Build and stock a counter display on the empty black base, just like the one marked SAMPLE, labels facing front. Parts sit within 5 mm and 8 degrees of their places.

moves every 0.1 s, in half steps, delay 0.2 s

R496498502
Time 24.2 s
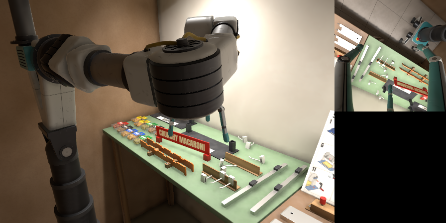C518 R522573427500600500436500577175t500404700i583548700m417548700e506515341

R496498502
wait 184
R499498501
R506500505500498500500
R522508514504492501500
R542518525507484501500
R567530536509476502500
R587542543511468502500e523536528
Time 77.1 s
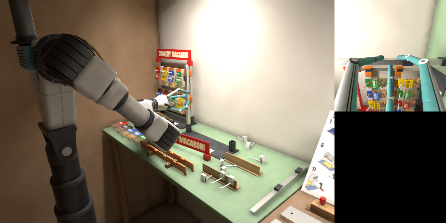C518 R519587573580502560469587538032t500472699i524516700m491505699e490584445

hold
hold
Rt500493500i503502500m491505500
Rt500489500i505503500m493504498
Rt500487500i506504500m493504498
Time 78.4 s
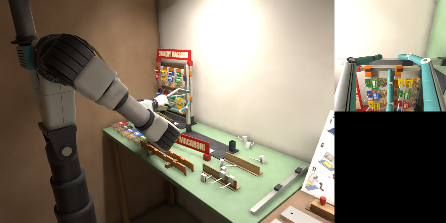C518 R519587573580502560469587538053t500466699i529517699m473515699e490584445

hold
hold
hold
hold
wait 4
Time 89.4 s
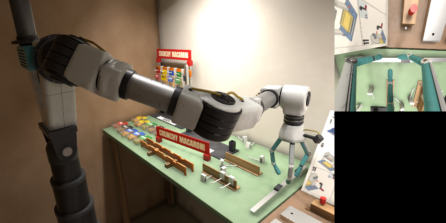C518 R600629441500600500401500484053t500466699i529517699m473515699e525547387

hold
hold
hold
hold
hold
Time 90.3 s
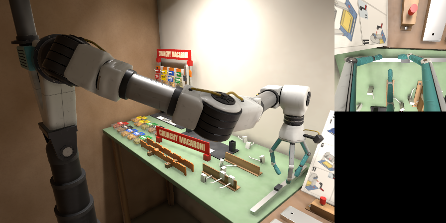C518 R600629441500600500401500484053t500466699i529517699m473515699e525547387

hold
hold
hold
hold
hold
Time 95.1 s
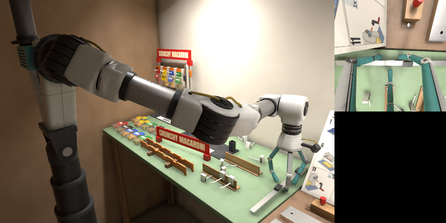C518 R599637441500600500401500483053t500466699i529517699m473515699e524550389

hold
hold
hold
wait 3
Rt500505500i496498500m510494500
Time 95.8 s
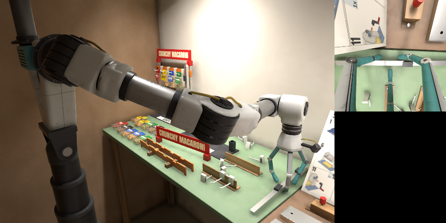C518 R599637441500600500401500483053t500466699i529517699m473515699e524550389

Rm511493499
Ri497498500m512493499
Rm512493498
Rm511494498
Rm512494498
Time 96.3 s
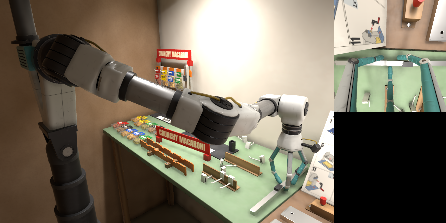C518 R599637441500600500401500483038t500471699i525515699m484509699e524550389

Rm512494497
hold
Rt500502501i497502500
Rt500504501i496503500m510495497
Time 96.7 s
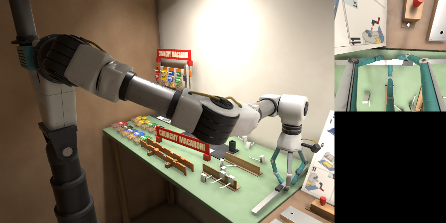C518 R599637441500600500401500483033t500470699i526514700m491505699e524550389

Rt500505500i494504500
Rt500505499i493504499
hold
hold
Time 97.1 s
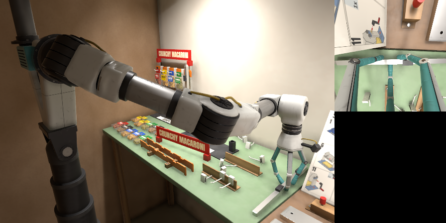C518 R600637441500600500401500483033t500472700i526515700m492506699e524550389

hold
hold
hold
hold
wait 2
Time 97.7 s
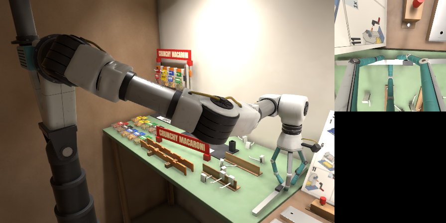C518 R599637441500600500402500483033t500472700i526515700m492506699e524550389

hold
hold
hold
hold
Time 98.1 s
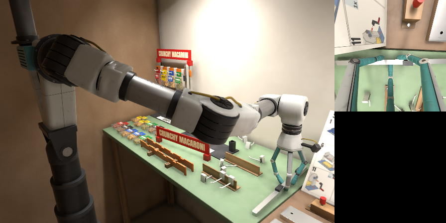C518 R599637441500600500402500483033t500472700i526515700m492506699e524550389

hold
hold
hold
hold
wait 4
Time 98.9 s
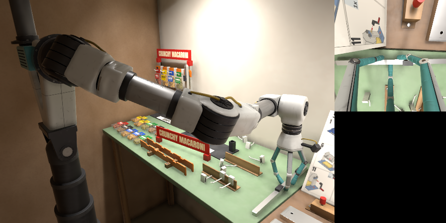C518 R599637441500600500402500483033t500472700i526515700m492506699e524550389

R497474500
R494450500
R492422503504500496500
R485408508507500493500
R471400517513500482500
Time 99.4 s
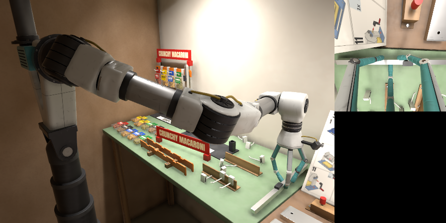C518 R599633441500600500401500483033t500472700i525516700m491506700e524549389

R456394528520500475500
R440382540528500466500
R428370551533500460500
R420364563537500455500
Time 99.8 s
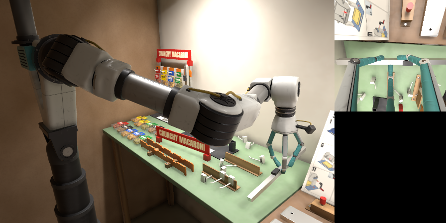C518 R596618445510599507402511483033t500472700i525516700m491506700e523545378

R418366574540498452500
R418372585541498451500
R419380594542496449500
R421388604542496449500
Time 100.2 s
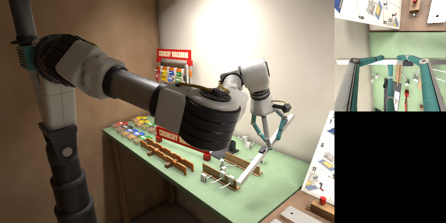C518 R587597455534590525408538488033t500472700i525516700m491506700e516537359

R424394609544496448500e485510484
R428402613542496449500
R435414611542498449500
R444432611542498449500
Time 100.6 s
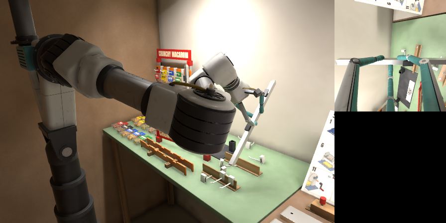C518 R577579472557570544423564499033t500473700i525516700m491506700e513536353

R454448612544498448500
R461466613544498445500
R468482611544500445500
R474498598537500453500
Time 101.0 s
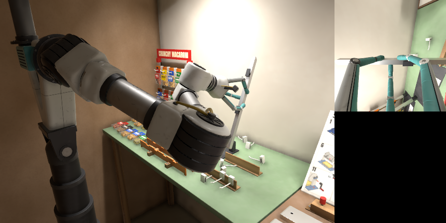C518 R570566491571541557443581515033t500473700i525516700m491507700e512549360

R479508581530500460500
R483520558522498469500
R487532542517498478500
R490540526
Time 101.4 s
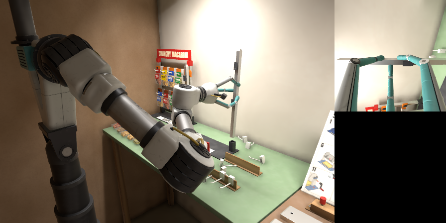C518 R567564506578511562463588531033t500473700i525516700m491507700e506569372

R492540515
R495528506
R497514500500500497500
hold
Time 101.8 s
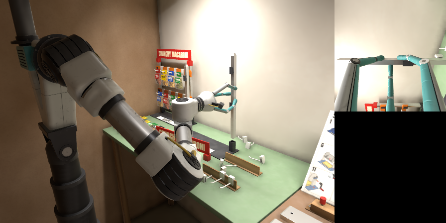C518 R566570510578501563469588536033t500473700i525516700m491507700e501578377

R497500500
hold
hold
hold
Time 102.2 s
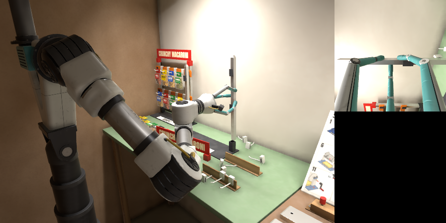C518 R566571510578501563470588536033t500473700i525516700m491507700e500578377

hold
hold
hold
hold
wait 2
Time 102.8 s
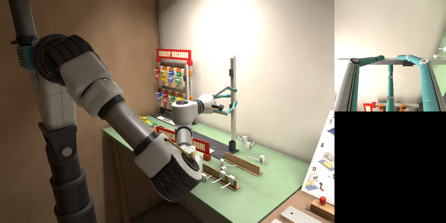C518 R566571510578501563470588536033t500473700i525516700m491507700e500579377

hold
hold
hold
hold
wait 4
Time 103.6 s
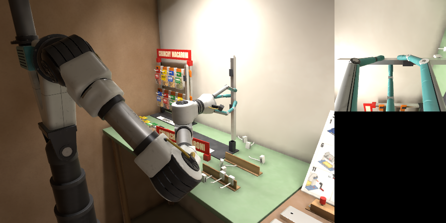C518 R566571510578501563470588536033t500473700i525516700m491507700e500579377

hold
hold
hold
hold
